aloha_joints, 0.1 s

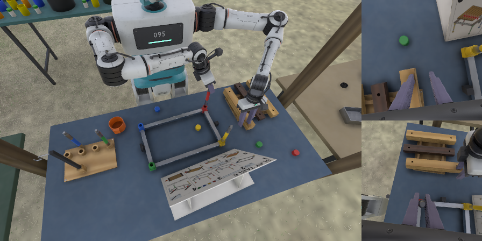R joints 99 -6 -92 97 94 -62 11, 302 215 203, -2 41 -91, 100 4 0, 15. L joints 98 70 -116 108 78 -63 45, 462 373 71, 20 2 -98, 8 -100 0, 40. Torso joints 387. Base. Camera 806 -91 854, -48 15 -86, 25 97 3
[1.710, 1.225, -2.022, 1.881, 1.364, -1.102, 0.791, 0.31, 1.731, -0.111, -1.614, 1.685, 1.644, -1.076, 0.196, 0.12, 0.387, 0.000, 0.000, 0.000]

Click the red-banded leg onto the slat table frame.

[1.709, 1.225, -2.022, 1.880, 1.364, -1.100, 0.789, 0.31, 1.724, -0.115, -1.621, 1.681, 1.637, -1.072, 0.195, 0.00, 0.387, 0.000, 0.000, 0.000]
